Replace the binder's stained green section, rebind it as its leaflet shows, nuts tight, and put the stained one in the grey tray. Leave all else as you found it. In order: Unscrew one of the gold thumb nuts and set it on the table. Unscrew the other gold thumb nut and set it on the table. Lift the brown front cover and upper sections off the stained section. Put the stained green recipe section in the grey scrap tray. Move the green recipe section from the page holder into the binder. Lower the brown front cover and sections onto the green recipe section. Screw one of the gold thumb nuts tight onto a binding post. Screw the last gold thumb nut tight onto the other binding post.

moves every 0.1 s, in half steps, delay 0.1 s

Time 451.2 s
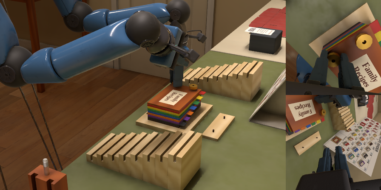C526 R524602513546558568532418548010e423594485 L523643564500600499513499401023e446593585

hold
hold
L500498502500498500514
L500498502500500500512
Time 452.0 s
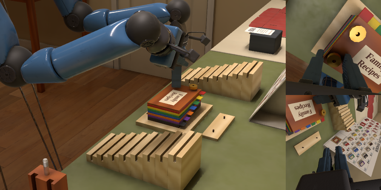C526 R524602514546558568532418548010e423594485 L523643564500600500494500400037e447593585

L500500500500406500500
L500500500500388500500
L500498500500384500500
L500498500500382500500
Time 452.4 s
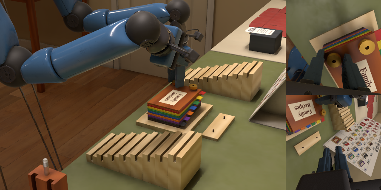C526 R524602513546558568532418548010e423594485 L523643564500600499551499414035e446593585

L500500500500382500500
L500500500500384500500
L500500500500384500500
L500498500500382500500
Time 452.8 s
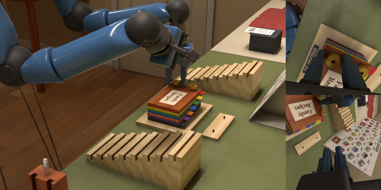C526 R524602513546558568532418548010e423594485 L523643564501600500599499486035e446593585

L500498500500382500500
L498500500500384500500
L498500500500384500500
L500500500500382500500
